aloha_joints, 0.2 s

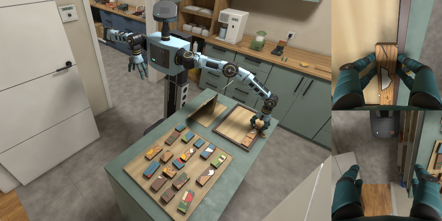R joints 111 14 -82 101 113 -98 1, 347 29 1169, 0 0 -100, 0 100 0, 112, tips 19 -66 131, 19 66 131, -19 66 131, -19 -66 131. L joints 70 109 -143 36 -20 63 -6, -44 780 899, 1 -1 -100, -1 100 -1, 44, tips 19 30 131, 19 -31 131, -19 -31 131, -19 30 131. Torso joints 747. Base. Camera 1023 886 1787, -56 -50 -66, -68 74 2
[1.215, 1.905, -2.491, 0.632, -0.343, 1.093, -0.107, 0.40, 0.019, 0.030, 0.131, 0.019, -0.031, 0.131, -0.019, -0.031, 0.131, -0.019, 0.030, 0.131, 1.940, 0.238, -1.435, 1.765, 1.971, -1.710, 0.010, 1.00, 0.019, -0.066, 0.131, 0.019, 0.066, 0.131, -0.019, 0.066, 0.131, -0.019, -0.066, 0.131, 0.747, 0.000, 0.000, 0.000]

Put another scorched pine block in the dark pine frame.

[1.076, 1.968, -2.284, 0.740, -0.433, 1.081, -0.053, 0.42, 0.019, 0.031, 0.131, 0.019, -0.032, 0.131, -0.019, -0.032, 0.131, -0.019, 0.031, 0.131, 1.936, 0.241, -1.438, 1.771, 1.967, -1.706, 0.011, 1.00, 0.019, -0.066, 0.131, 0.019, 0.066, 0.131, -0.019, 0.066, 0.131, -0.019, -0.066, 0.131, 0.749, 0.000, 0.000, 0.000]
